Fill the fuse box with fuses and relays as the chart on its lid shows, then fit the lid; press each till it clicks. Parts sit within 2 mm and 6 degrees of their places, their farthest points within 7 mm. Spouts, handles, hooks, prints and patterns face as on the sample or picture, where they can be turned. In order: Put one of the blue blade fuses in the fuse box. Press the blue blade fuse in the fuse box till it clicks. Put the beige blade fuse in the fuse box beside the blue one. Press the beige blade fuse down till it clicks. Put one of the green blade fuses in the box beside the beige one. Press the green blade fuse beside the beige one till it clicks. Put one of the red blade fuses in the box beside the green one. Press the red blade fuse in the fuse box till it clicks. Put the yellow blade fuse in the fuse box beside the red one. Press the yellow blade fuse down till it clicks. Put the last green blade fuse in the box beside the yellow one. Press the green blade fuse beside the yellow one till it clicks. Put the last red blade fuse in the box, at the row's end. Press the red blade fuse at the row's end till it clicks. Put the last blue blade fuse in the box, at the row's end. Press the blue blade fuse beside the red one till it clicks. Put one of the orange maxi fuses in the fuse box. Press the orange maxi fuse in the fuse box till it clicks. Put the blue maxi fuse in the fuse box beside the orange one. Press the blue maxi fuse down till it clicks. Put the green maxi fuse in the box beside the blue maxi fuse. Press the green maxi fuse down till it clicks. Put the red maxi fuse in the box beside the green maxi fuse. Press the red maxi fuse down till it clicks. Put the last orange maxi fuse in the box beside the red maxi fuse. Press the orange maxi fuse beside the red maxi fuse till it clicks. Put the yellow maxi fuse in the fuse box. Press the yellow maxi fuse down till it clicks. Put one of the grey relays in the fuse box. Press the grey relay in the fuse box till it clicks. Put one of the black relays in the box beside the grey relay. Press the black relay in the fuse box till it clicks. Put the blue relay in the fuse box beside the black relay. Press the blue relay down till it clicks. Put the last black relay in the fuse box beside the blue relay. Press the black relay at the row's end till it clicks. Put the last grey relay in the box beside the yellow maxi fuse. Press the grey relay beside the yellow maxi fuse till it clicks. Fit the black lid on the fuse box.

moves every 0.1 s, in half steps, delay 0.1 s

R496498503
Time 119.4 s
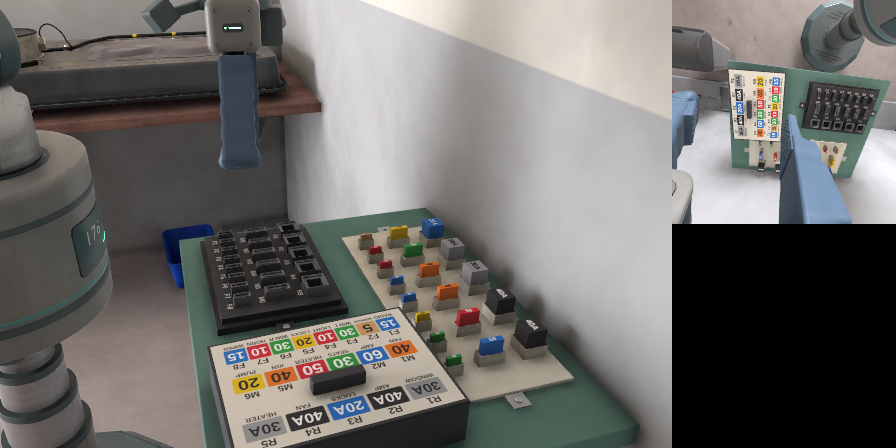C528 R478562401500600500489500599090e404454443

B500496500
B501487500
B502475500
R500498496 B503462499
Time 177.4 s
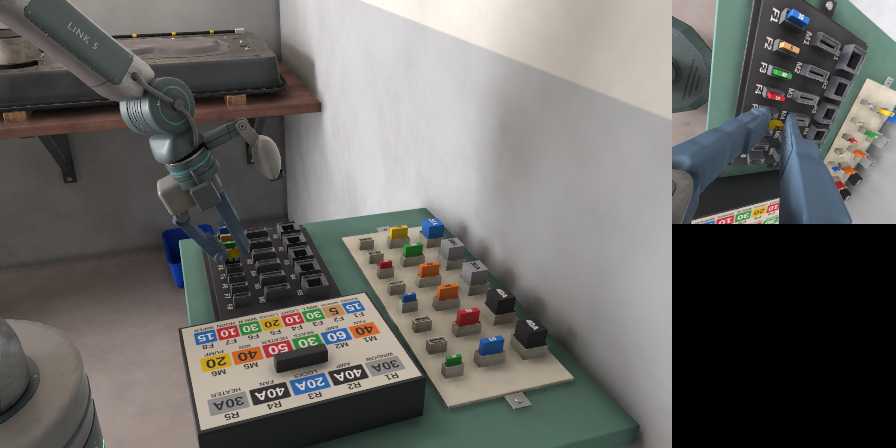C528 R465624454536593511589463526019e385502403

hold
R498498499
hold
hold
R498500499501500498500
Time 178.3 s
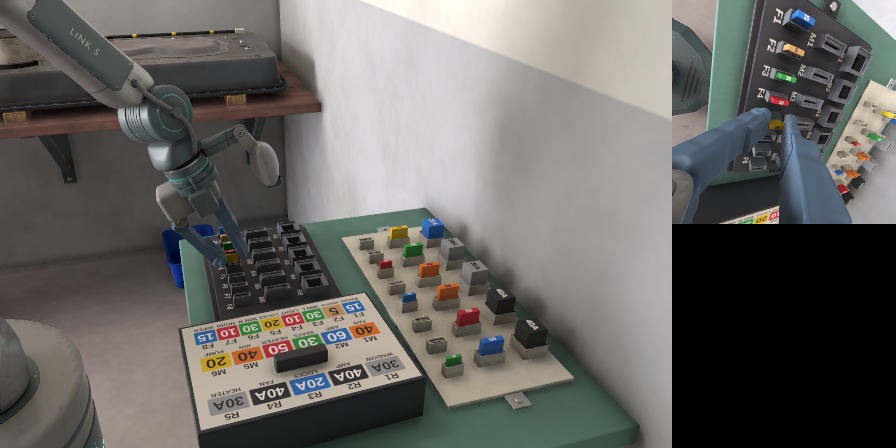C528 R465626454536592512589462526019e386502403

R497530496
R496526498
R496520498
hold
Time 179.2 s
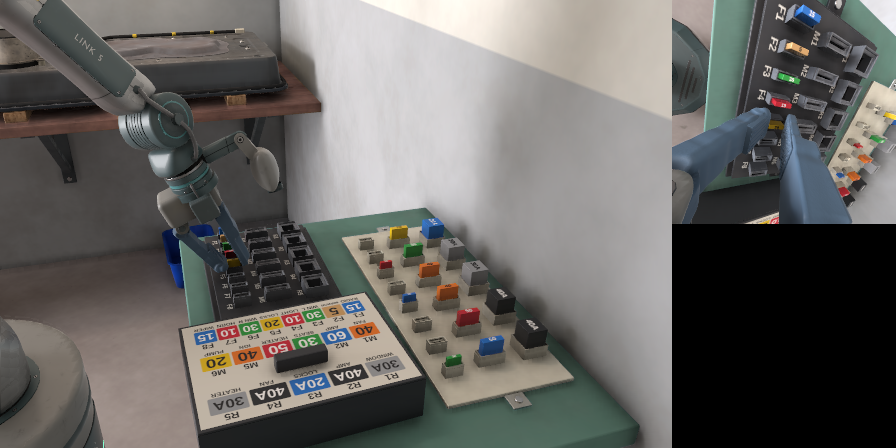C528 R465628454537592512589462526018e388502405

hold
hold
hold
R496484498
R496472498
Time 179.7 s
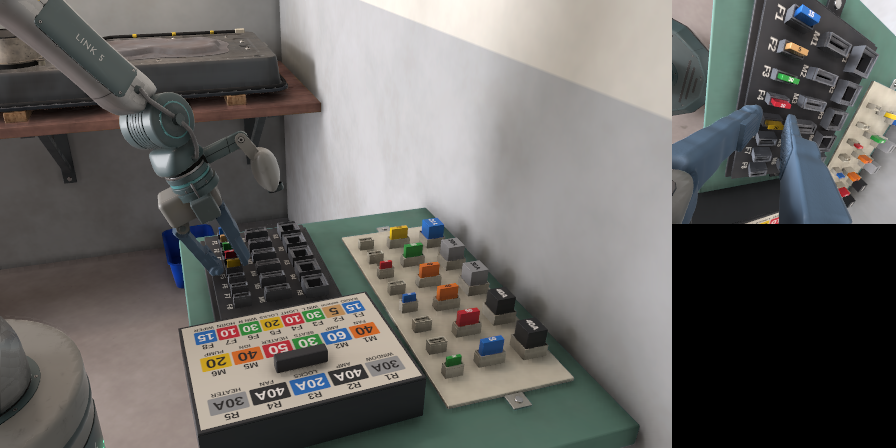C528 R465628454536592512589462526028e388502405

R485474494
R476490489
R480502491
R490508497
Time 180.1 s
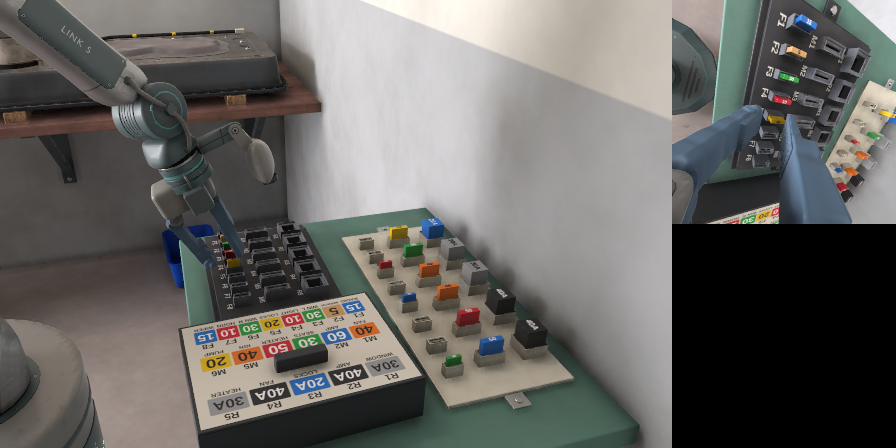C528 R462625453536592512589462526028e384502401

R496514500
R496520498
R496522498
R496528498
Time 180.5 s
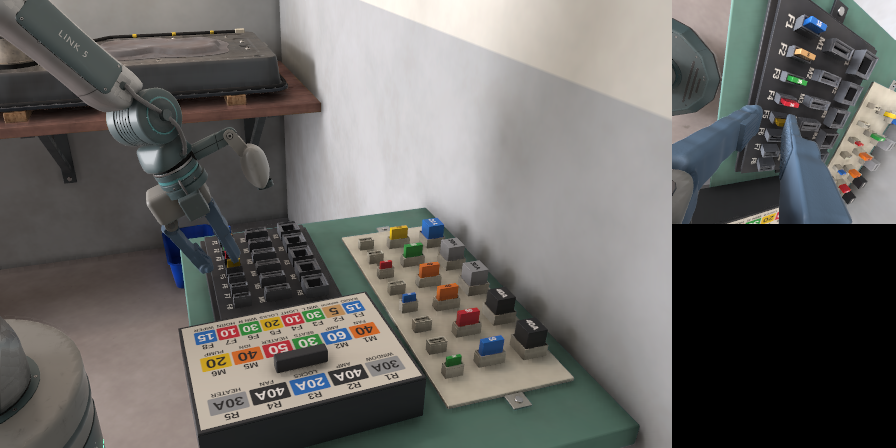C528 R461627453537592512589461526028e384502402

R496530498
hold
hold
R497504496
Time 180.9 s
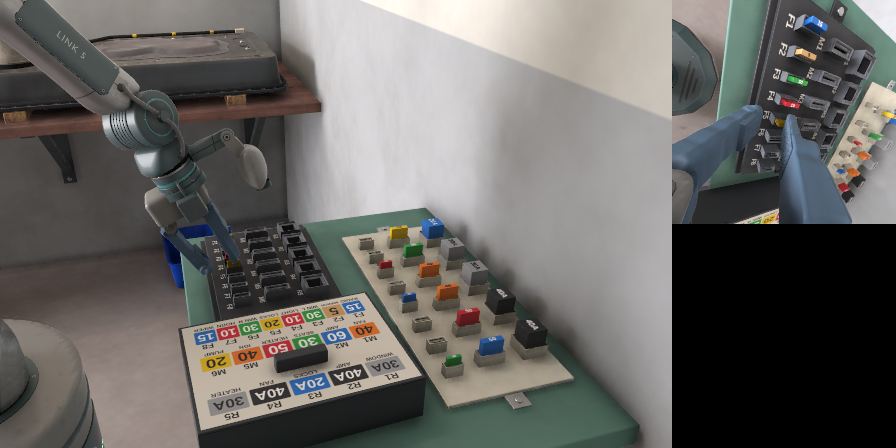C528 R461627453538591513588460525028e385502402

R500480496
R510468490
R526466482
R550474466
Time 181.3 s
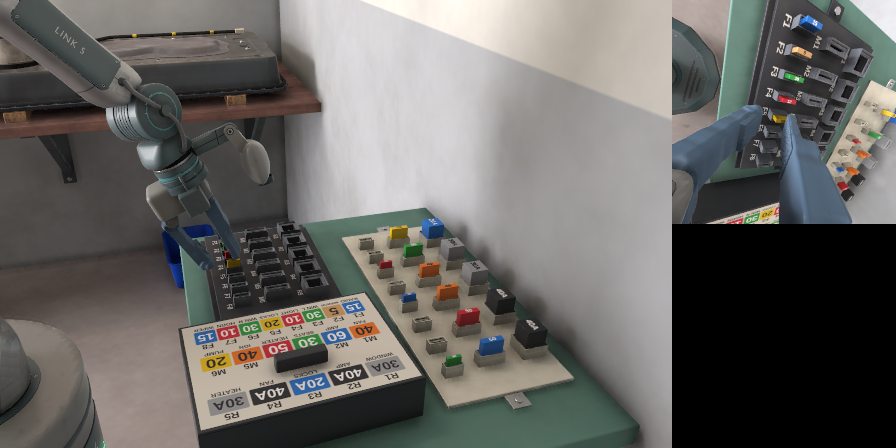C528 R462624452537592512589462526028e382502400

R573476453499500502500
R587478444
R591482440
R592486438498500499500
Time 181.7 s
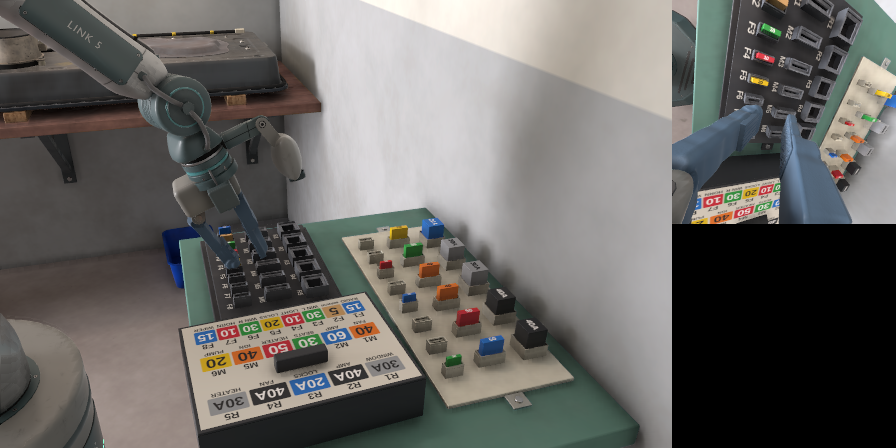C528 R476619444535593512589463526028e386502402

R592486438
R594488439497502501500
R592492438
R594494439
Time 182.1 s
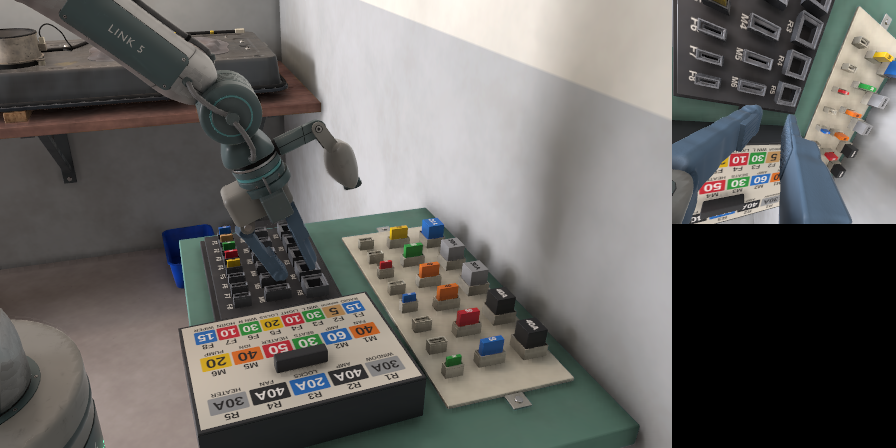C528 R495617432534593512589464526028e397503403

R594496439498500499500
R593498441
R593502441498500499500
R591506440
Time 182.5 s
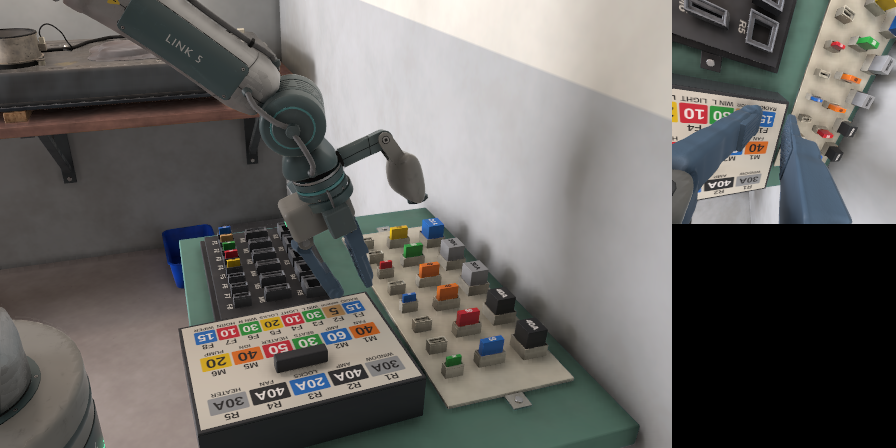C528 R514617419533594511590465526028e412507403

R591510440498500499500
R590516442
R586524446
R568532455
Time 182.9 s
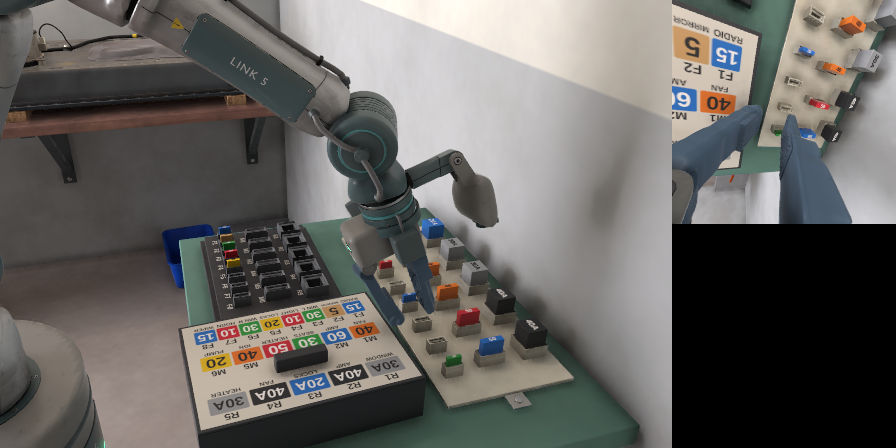C528 R533619407533594510590466527028e428513399

R546536470
R521526486498500499500
R506514497
R500504500
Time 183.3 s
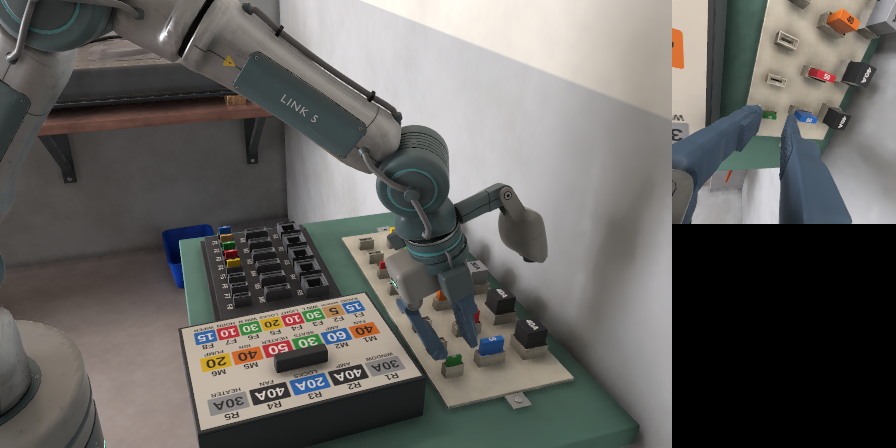C528 R544626400533594510590466527028e439520397

hold
hold
hold
R497508501500502500500
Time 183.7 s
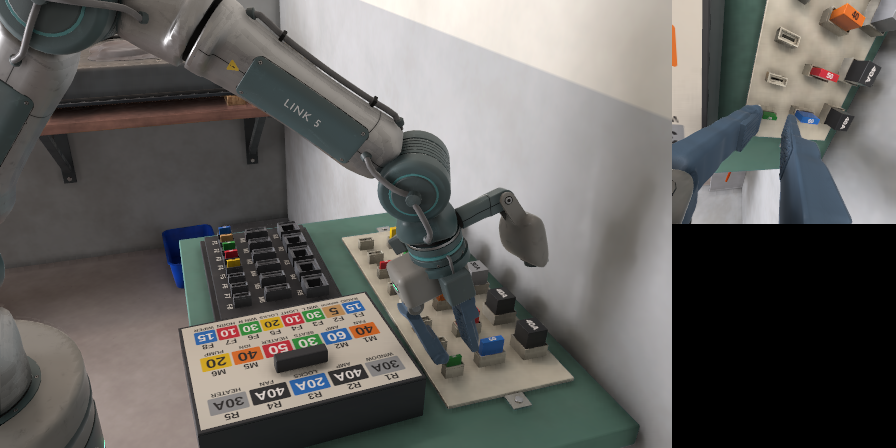C528 R544627400533594510590466527028e439520397

R496520500
R496526500
R494522499
hold
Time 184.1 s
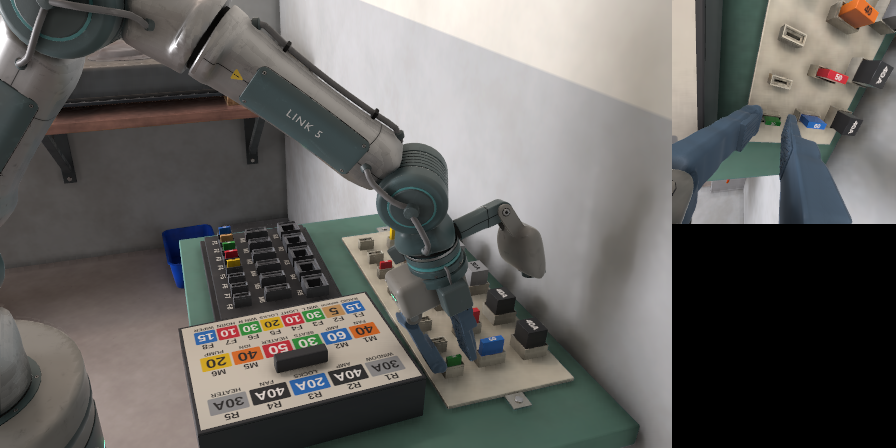C528 R544631400533594509590466526028e441521397

R496502500
hold
R497498501501500498472
hold
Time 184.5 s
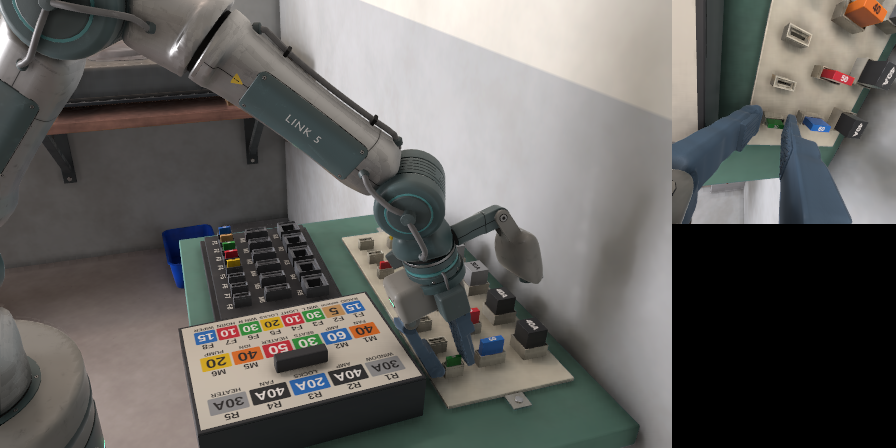C528 R543633400533594510590466526028e441522397

R498498499500500500500
hold
hold
hold
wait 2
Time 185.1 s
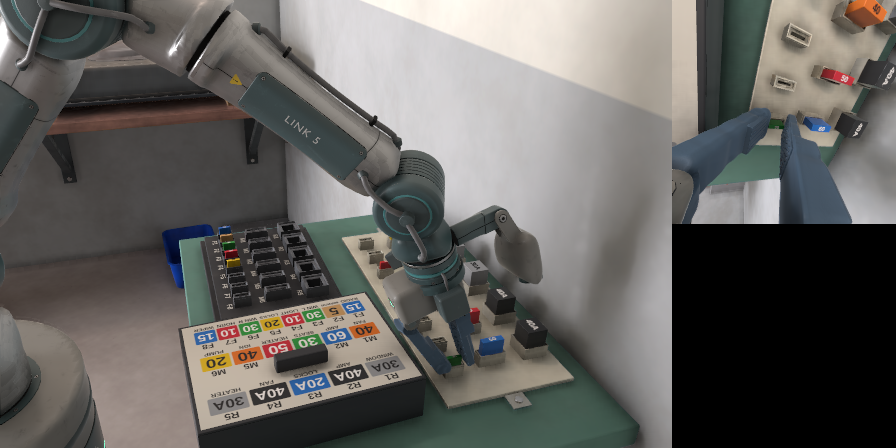C528 R543633400533594510590465526018e441522396

R499478502
R496458503
R484444509
R467448519
R442456537
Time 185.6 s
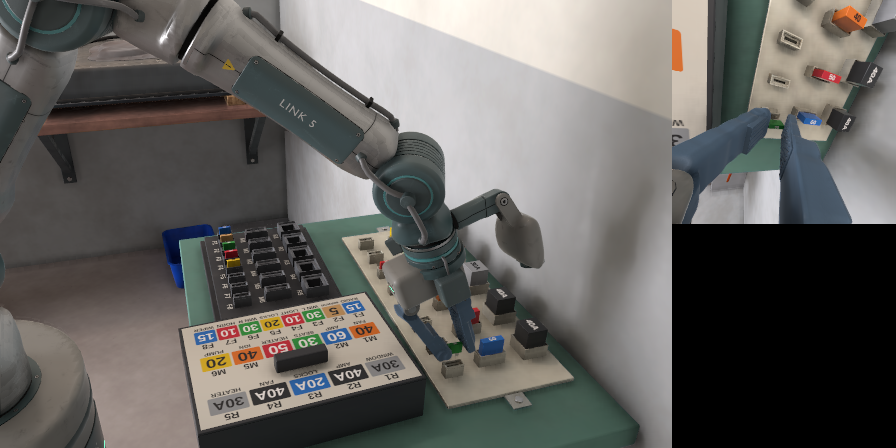C528 R543626401533594510590465526018e438519397

R419464549
R406472556
R403480557502500501500
R405488558
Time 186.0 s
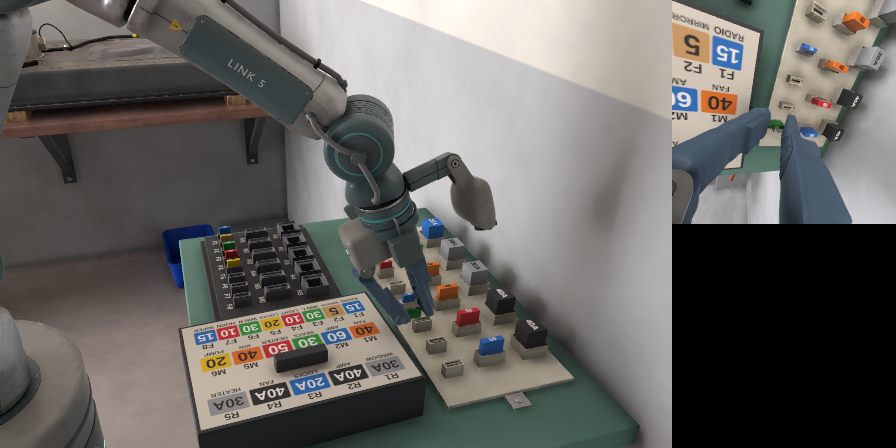C528 R528619410534594509590465526018e424511400

R402492559500500500500
R402496559
R402498559
R403500557502500501500
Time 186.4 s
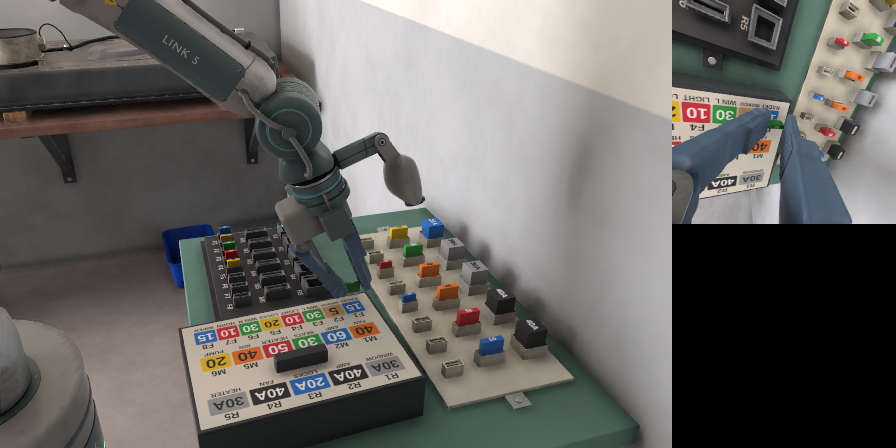C528 R509617421535593509590464526018e407505403

R403502557
R403506557
R405508558502500501500
R405512558
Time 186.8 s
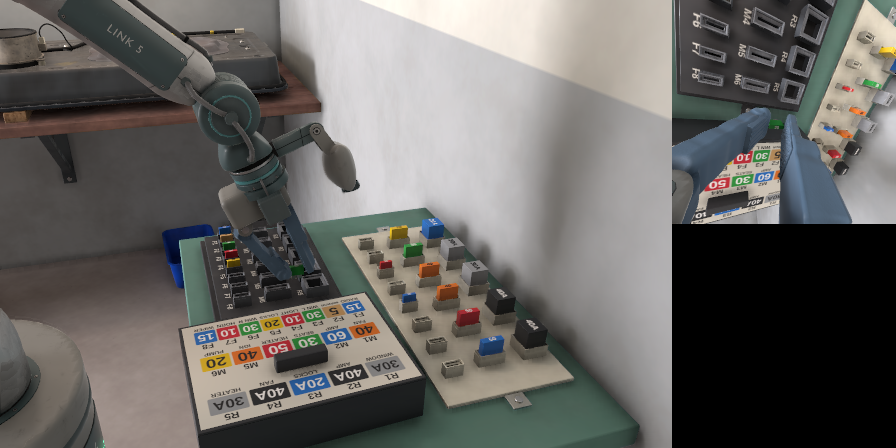C528 R489618433535593510590464525018e393502403

R407516554
R422518544500498500500
R441518534
R466516520502500501500
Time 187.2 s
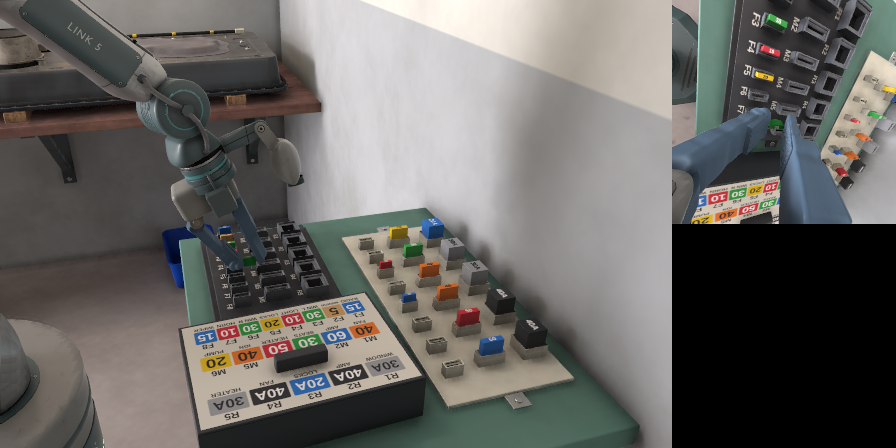C528 R471621444536593510589463526018e384502401

R485512510
hold
hold
R496498498
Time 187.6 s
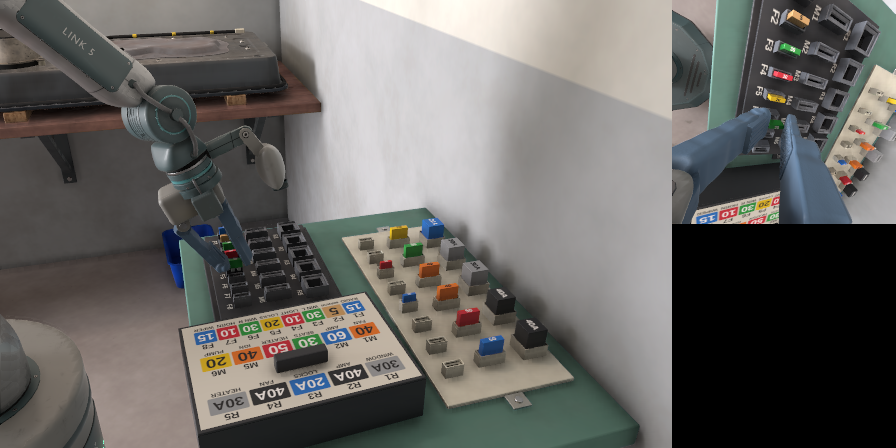C528 R467624447535593510590463525018e384502401

hold
hold
R498502499
R498508499500498500500
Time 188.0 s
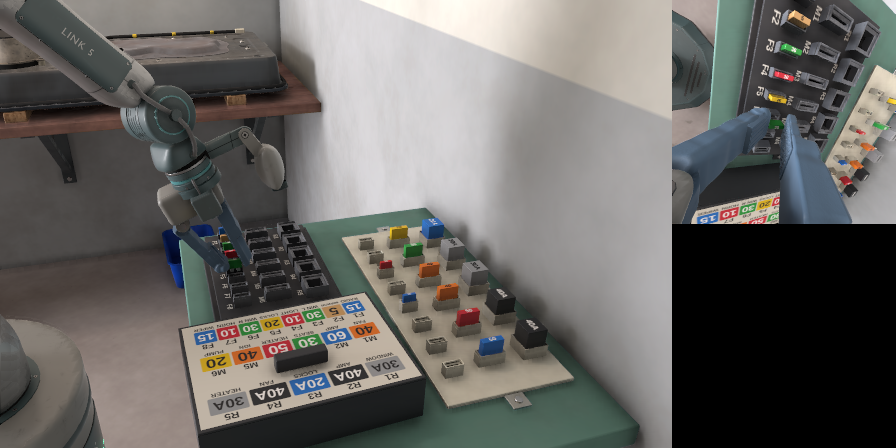C528 R467624447535593510590463525018e384502401

R498514499
R498518499
R498524499
R498528499
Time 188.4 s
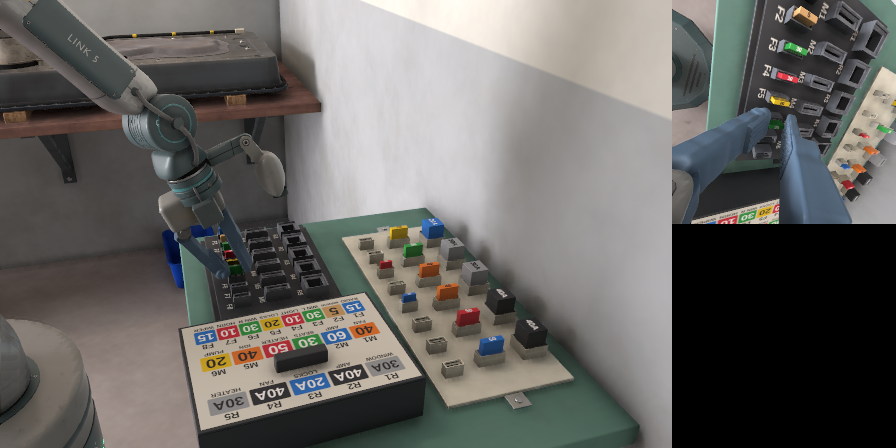C528 R467627447535593511589463526018e386502403

R498526499500500500500
hold
hold
R498508499
R498500499499500502510
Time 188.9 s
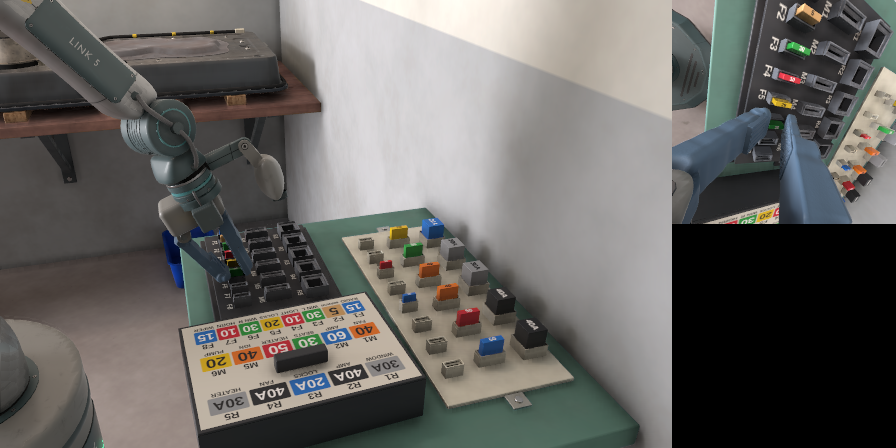C528 R467628447536593511589463526018e388502403

R498498499
hold
hold
hold
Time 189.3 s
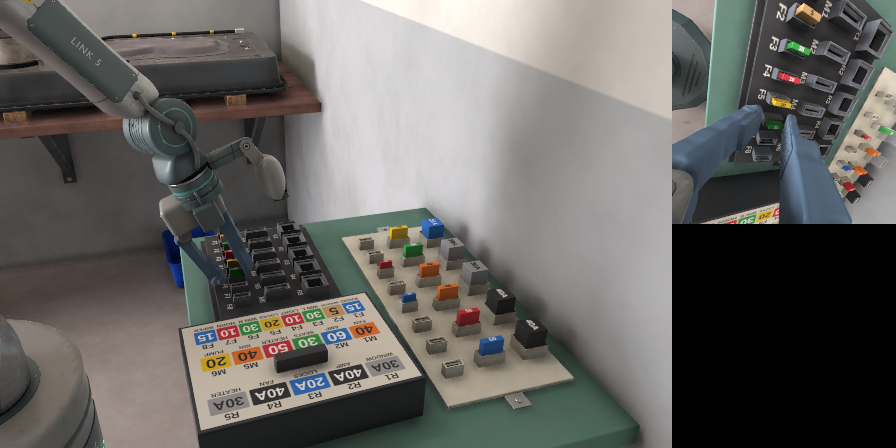C528 R467628447535593511589463526028e387502403

hold
R498484499
R496472498
R487474495
R477488492
R480502494
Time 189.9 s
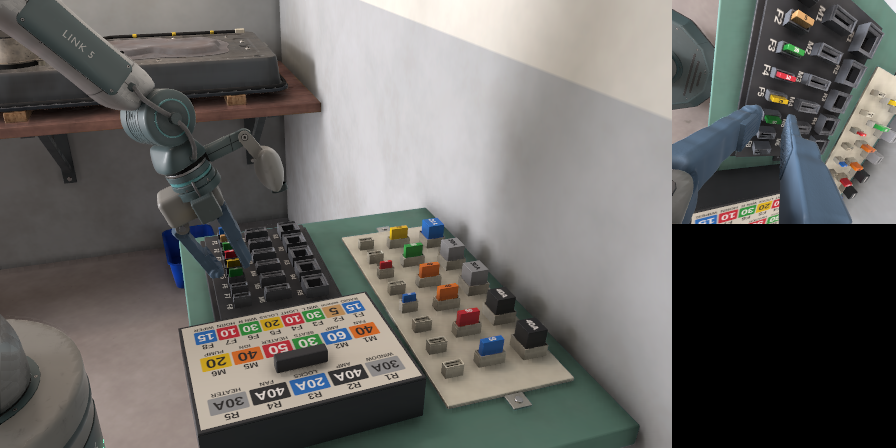C528 R466625447535593511589463526028e384502401

R490508497
R496516498
R496520498
R496522498
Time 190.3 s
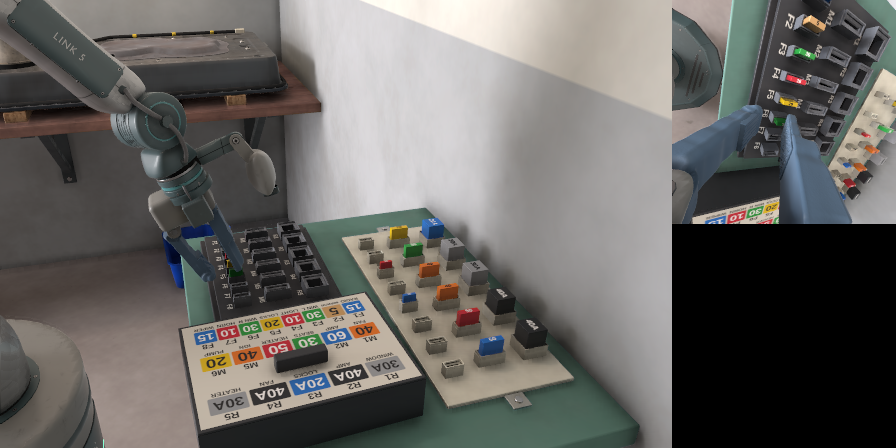C528 R464627446535593511589463526028e383502401

R496528498
R496530498
hold
hold
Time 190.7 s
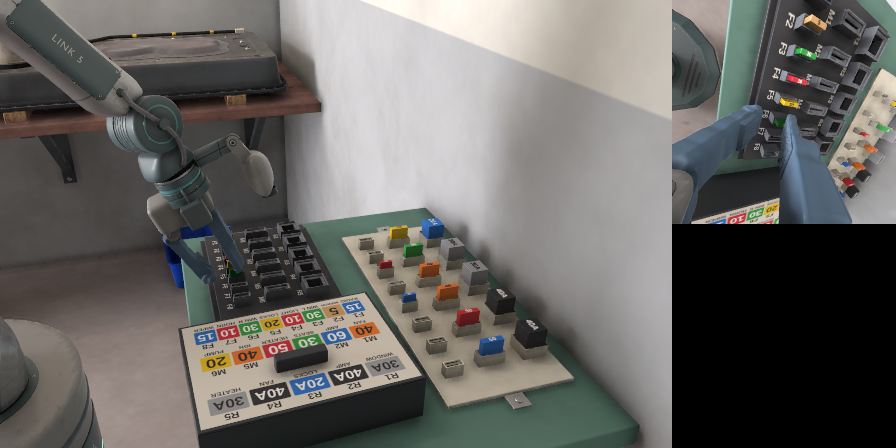C528 R464627446537592512588461526028e384501401

R496504498
R500482500
R512470502
R529468504
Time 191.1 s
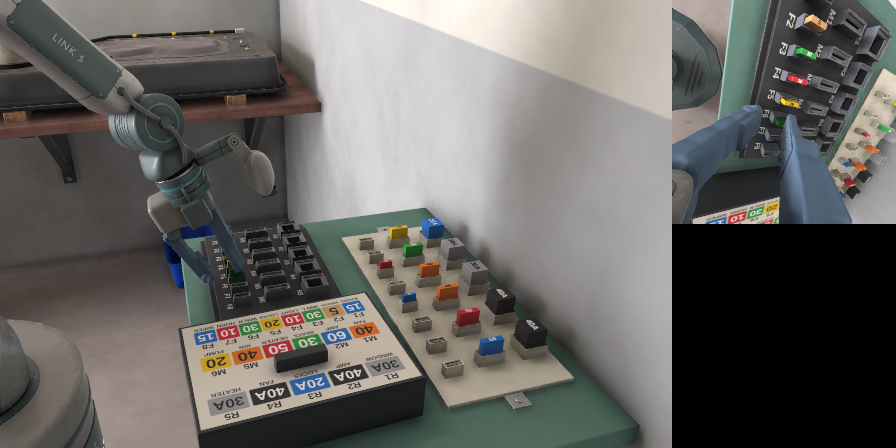C528 R464626446536593511589463526028e383502400

R558480511
R581488519
R598492521
R602496521500500500500
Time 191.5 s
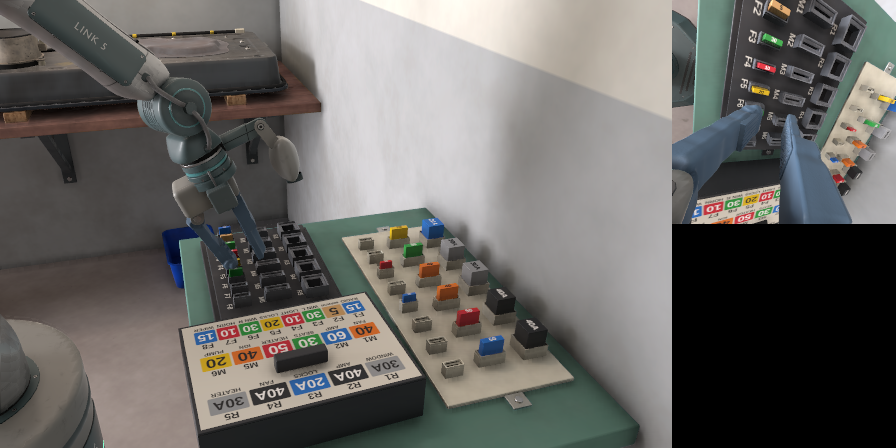C528 R475622448535593511589464526028e389502404

R604498522500500500500
R604502522500500500500
R604504522
R604506522500500500500
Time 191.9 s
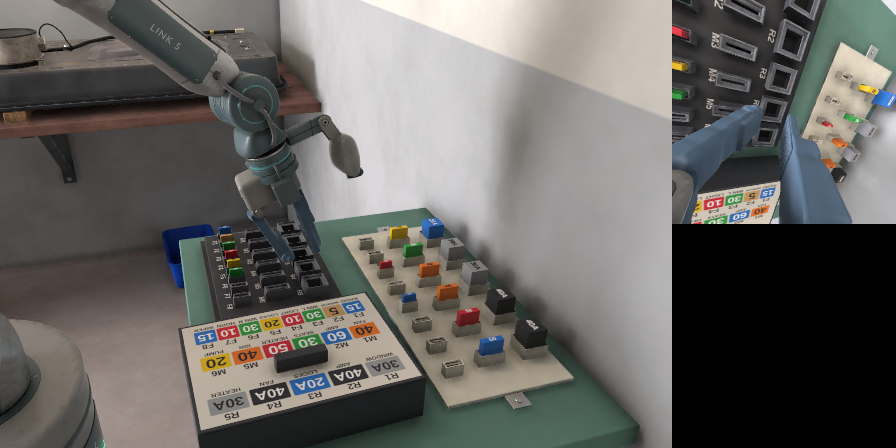C528 R496622453533594510590465527028e406505411

R604510522
R601512520
R585514516
R561512513
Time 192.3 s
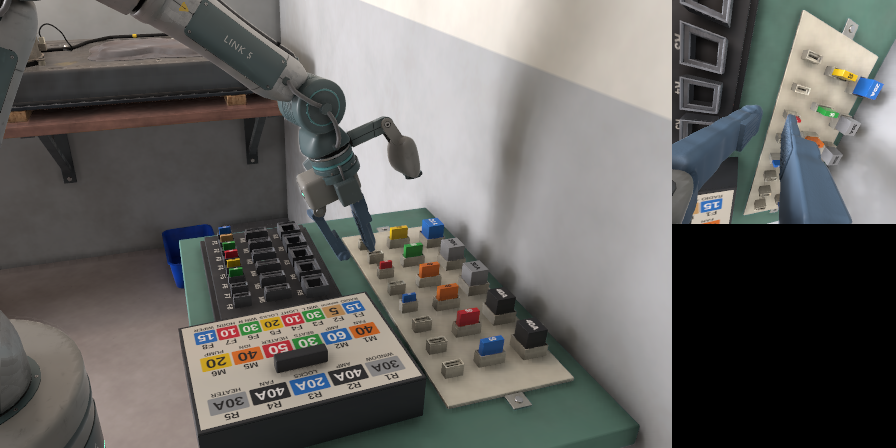C528 R517624458532594510590466527028e423513418

R535510507
R515506501
R503502499
hold
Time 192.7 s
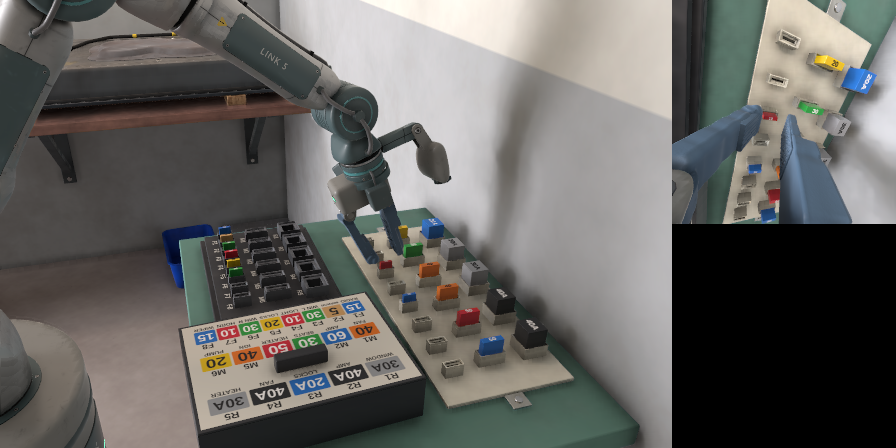C528 R526627459533594510590466527028e430517420

hold
hold
R499508497500502500500
R497520496
R495526497
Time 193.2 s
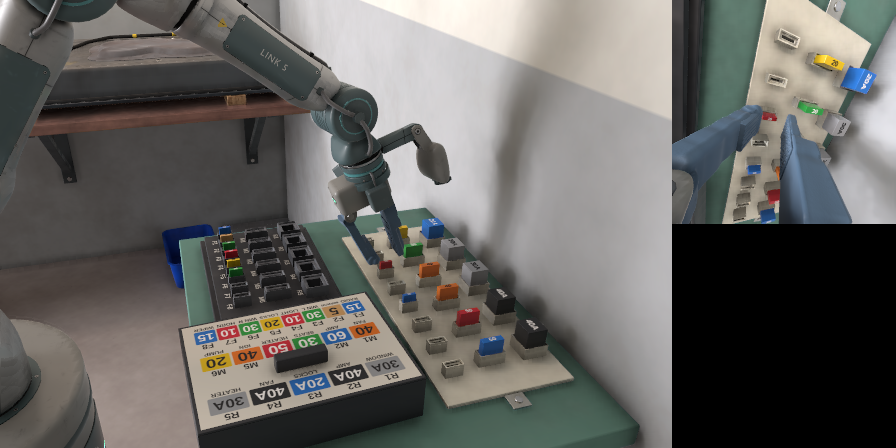C528 R527628460533594510590465526028e431517420

R495522497
R495512497
hold
hold
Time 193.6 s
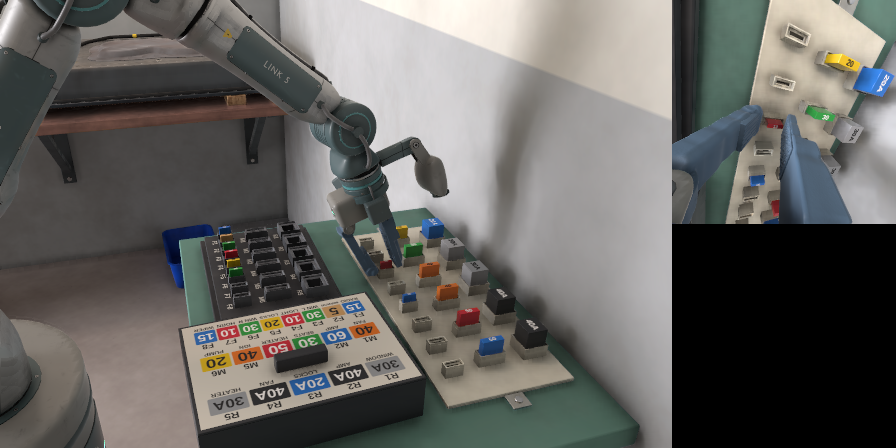C528 R526633459533594510590465526028e432519421

R498496499500500500472
hold
hold
R498498499
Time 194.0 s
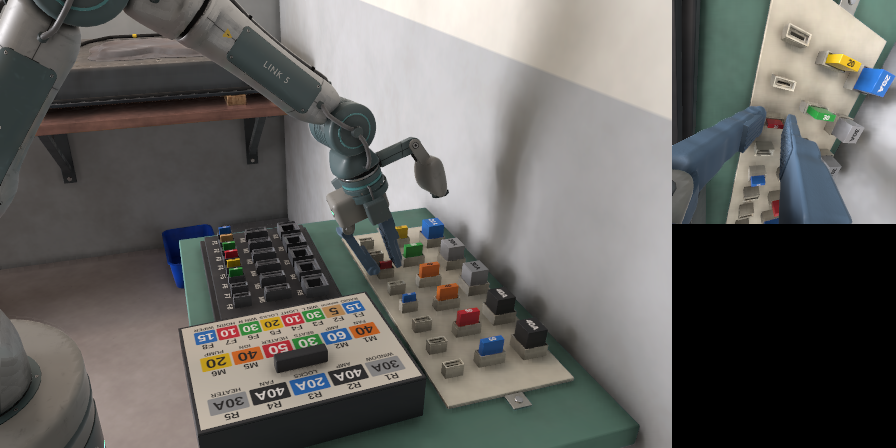C528 R526633459533594510590465526019e432518421

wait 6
R499498497
hold
hold
R499480497
R496462498
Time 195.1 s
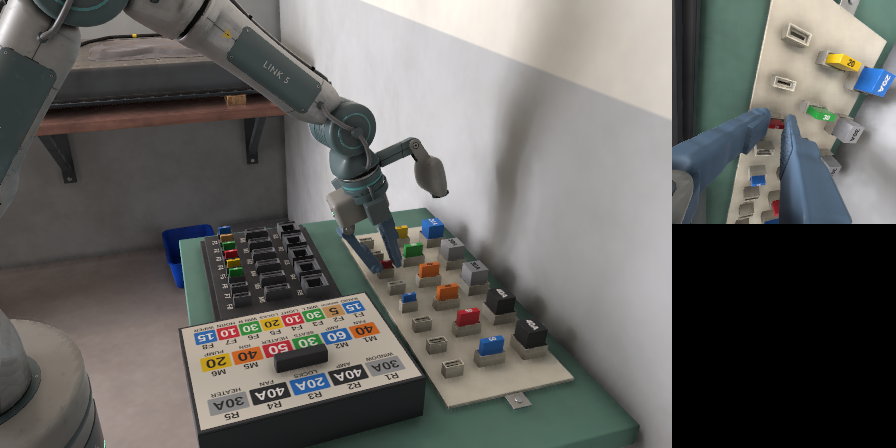C528 R526632459533594510590466526018e432519421

R481452492
R462460486
R429468475
R406476468
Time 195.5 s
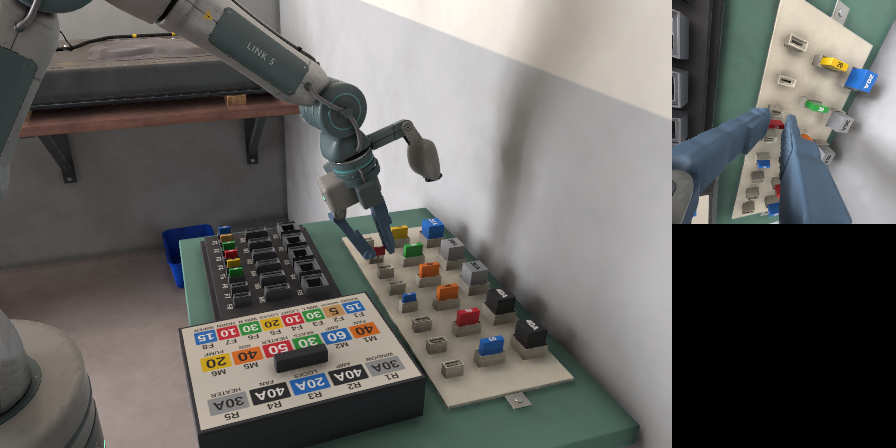C528 R521625457534594510590465526018e427515419

R390482464501500498500
R388490463
R387494462
R389498461500500500500
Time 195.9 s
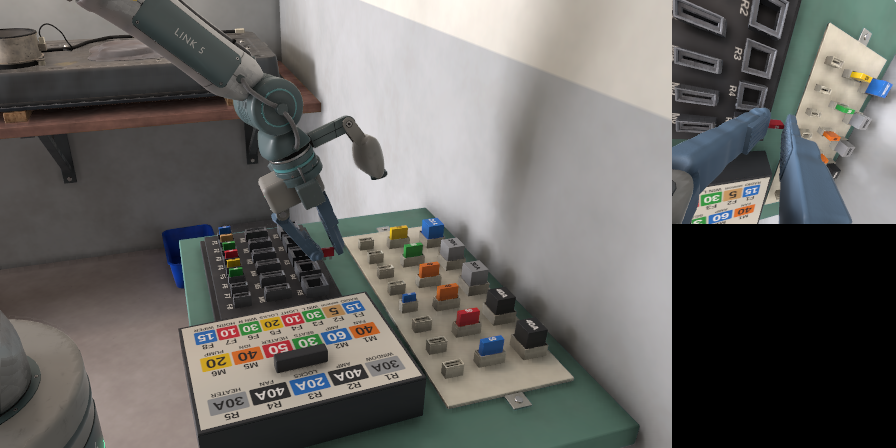C528 R500622450535593511589463526018e409507412

R388502460
R391504462
R404506467
R425508475
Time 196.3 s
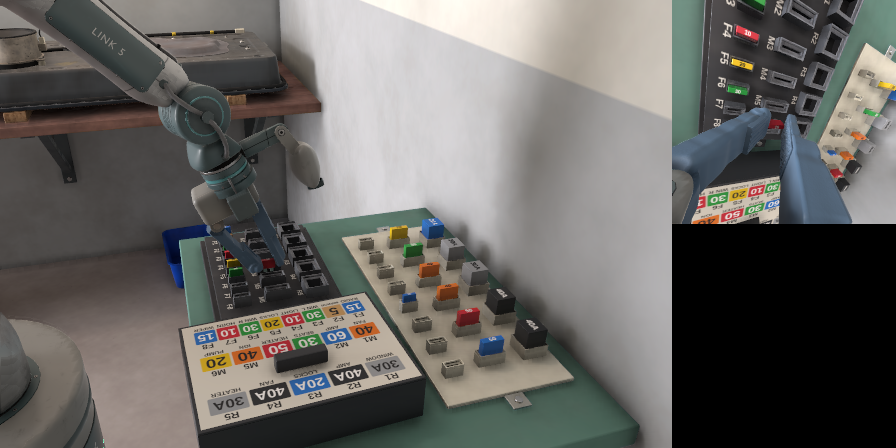C528 R477622443536593511589463526018e391502404

R454510484
R477508492500500500500
R492504498
hold
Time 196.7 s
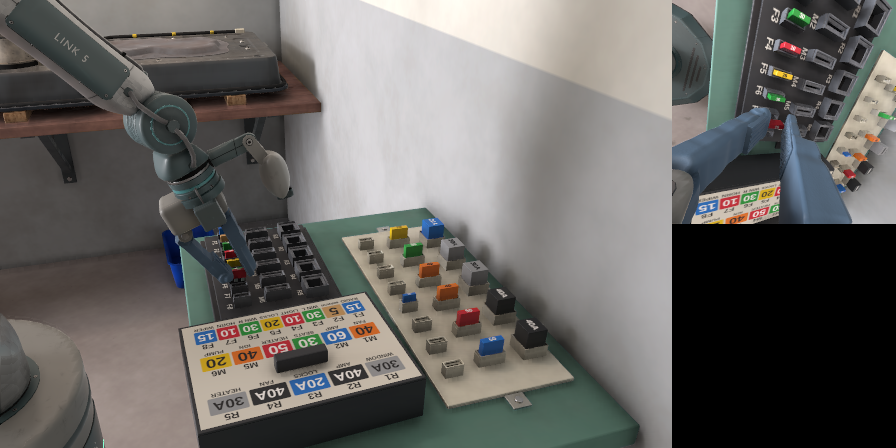C528 R469625440536593511589463526018e383502400

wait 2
R498500499
R498504499
R497512501
R497518501
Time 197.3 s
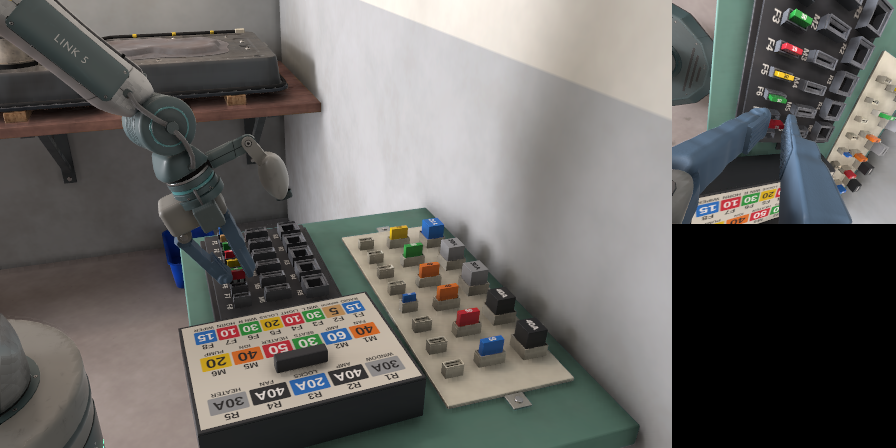C528 R469625440536593511589463526018e384502400

R498524499
R498528499
R498526499500500500500
hold
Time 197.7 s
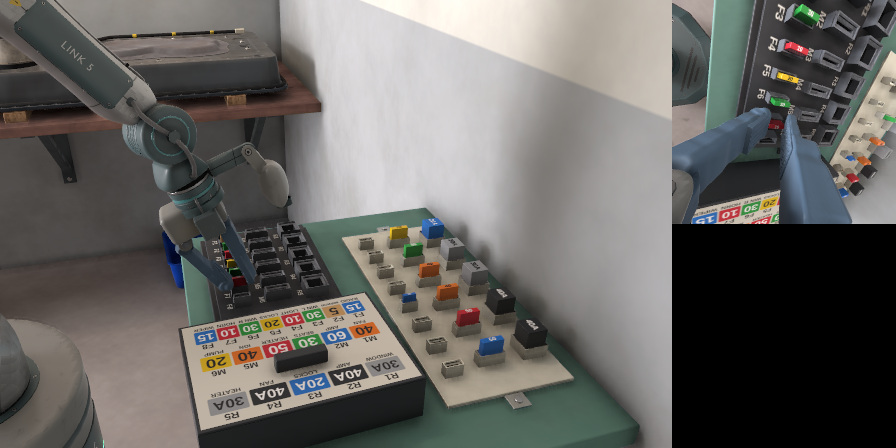C528 R469628440536593511589462526018e386502402

hold
R498508499
R498500499499500502510
R498498499
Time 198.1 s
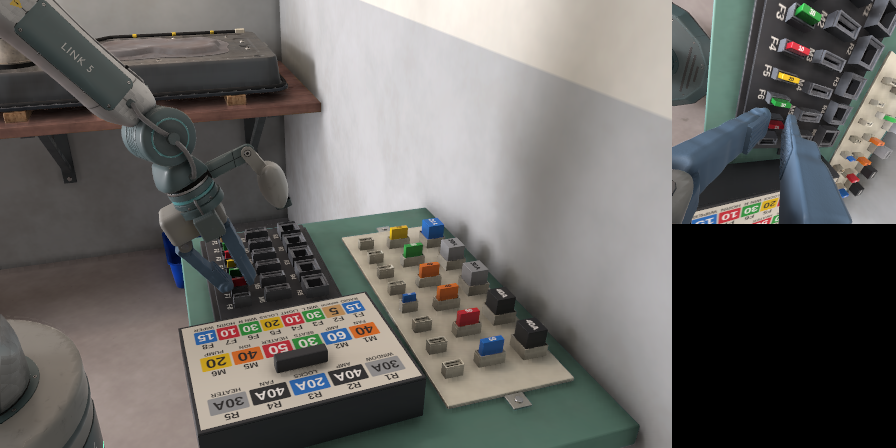C528 R469628440536593511589462526018e386502402

hold
hold
hold
hold
R498484499
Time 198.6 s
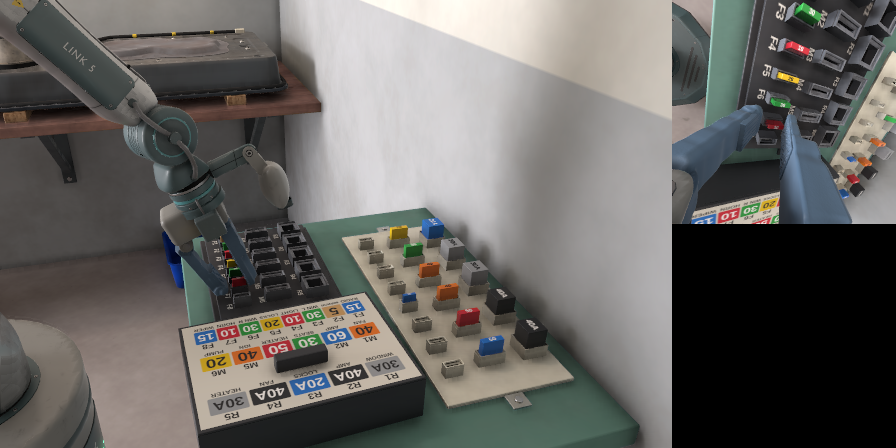C528 R469628440536593511589463526028e386502402

R496472498
R487474495
R477490492
R479502493
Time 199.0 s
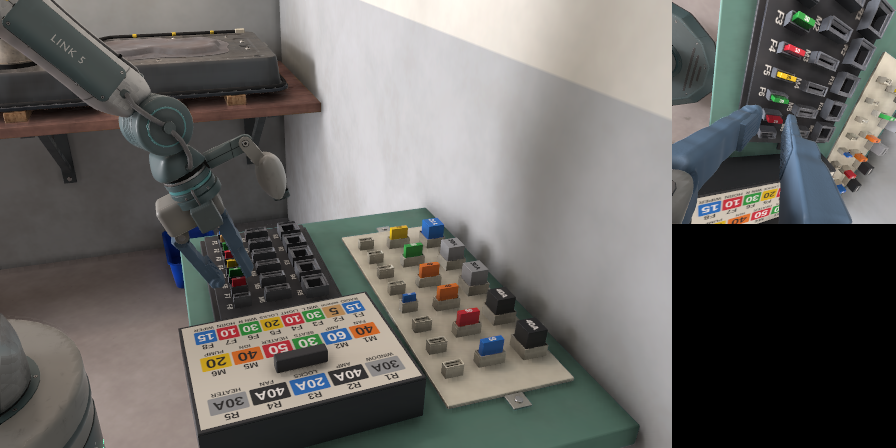C528 R468625439536593511589463526028e383501400

R488508496
R496514498
R498520499
R498522499
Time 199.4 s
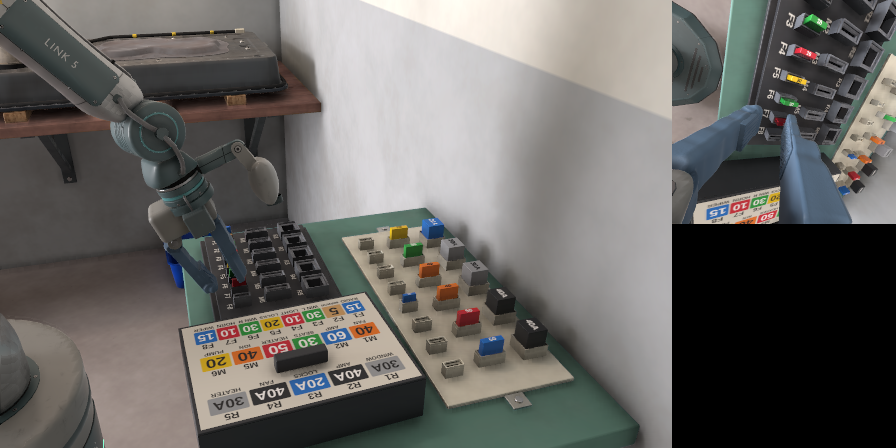C528 R466627439536593511589462526028e382501399

R497530501
hold
hold
hold
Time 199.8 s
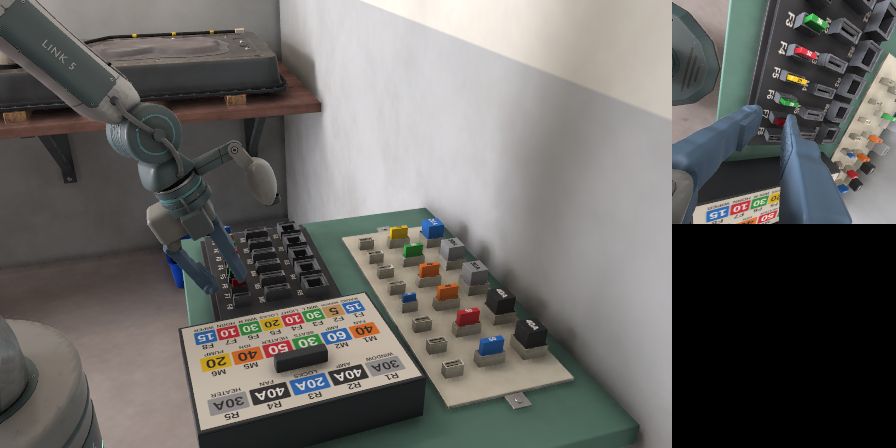C528 R466627439538592511588460526028e382501400

R498506499
R501482498
R516464500
R538454498
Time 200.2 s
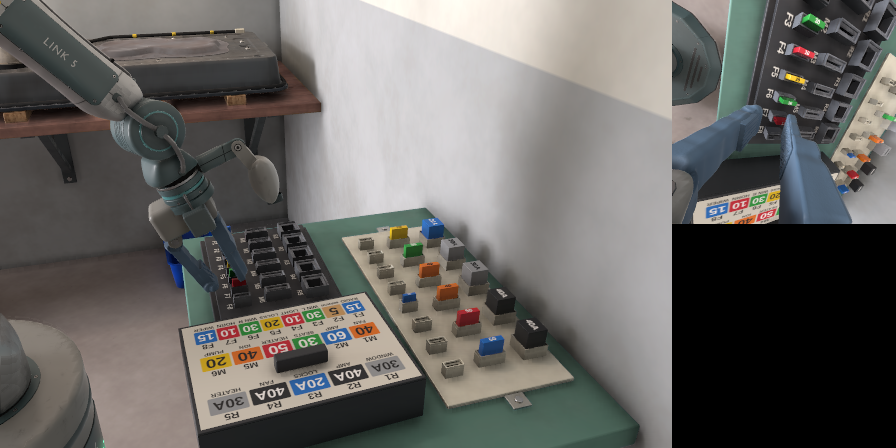C528 R466625439536593511589462526028e381502399

R570462497
R596472495
R610482493499500502500
R613488493
